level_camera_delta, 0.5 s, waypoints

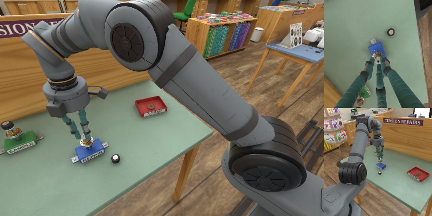R -236 430 348, 0 100 0, 84 0 -54, 22. Base. Camera 1400, 5 65 76, 100 -7 0

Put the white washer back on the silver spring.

R500500500500500500526
